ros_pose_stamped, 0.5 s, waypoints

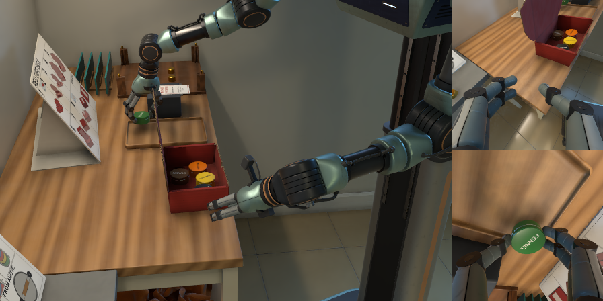R 435 -636 51, 14 -16 -98, 98 16 12, 45, tips 0 -32 145, 12 30 146, -12 30 146. L 487 43 144, 29 -73 -62, -96 -23 -17, 34, tips 0 26 146, 12 -25 147, -12 -25 147. Base. Camera 922 894 834, -40 -77 -50, -89 46 0
right_pose: {position: {x: 0.4350, y: -0.6364, z: 0.0511}, orientation: {x: 0.646, y: 0.755, z: -0.015, w: 0.108}}
right_gripper: {position: 0.0450}
right_thumb: {thumb_x: 0.0000, thumb_y: -0.0317, thumb_z: 0.1450}
right_index: {index_x: 0.0115, index_y: 0.0303, index_z: 0.1462}
right_middle: {middle_x: -0.0115, middle_y: 0.0304, middle_z: 0.1464}
left_pose: {position: {x: 0.4867, y: 0.0427, z: 0.1443}, orientation: {x: 0.684, y: -0.584, z: 0.387, w: 0.204}}
left_gripper: {position: 0.0343}
left_thumb: {thumb_x: 0.0000, thumb_y: 0.0263, thumb_z: 0.1456}
left_index: {index_x: 0.0115, index_y: -0.0247, index_z: 0.1470}
left_middle: {middle_x: -0.0115, middle_y: -0.0254, middle_z: 0.1466}
base: {forward: 0.0000, left: 0.0000, turn_left: 0.000}

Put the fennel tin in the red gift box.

right_pose: {position: {x: 0.4213, y: -0.6062, z: 0.1289}, orientation: {x: 0.570, y: 0.815, z: -0.004, w: 0.107}}
right_gripper: {position: 0.0302}
right_thumb: {thumb_x: 0.0000, thumb_y: -0.0148, thumb_z: 0.1411}
right_index: {index_x: 0.0115, index_y: 0.0176, index_z: 0.1432}
right_middle: {middle_x: -0.0115, middle_y: 0.0166, middle_z: 0.1433}
left_pose: {position: {x: 0.4859, y: 0.0438, z: 0.1447}, orientation: {x: 0.685, y: -0.585, z: 0.384, w: 0.204}}
left_gripper: {position: 0.0346}
left_thumb: {thumb_x: 0.0000, thumb_y: 0.0273, thumb_z: 0.1462}
left_index: {index_x: 0.0115, index_y: -0.0248, index_z: 0.1469}
left_middle: {middle_x: -0.0115, middle_y: -0.0262, middle_z: 0.1468}
base: {forward: 0.0000, left: 0.0000, turn_left: 0.001}
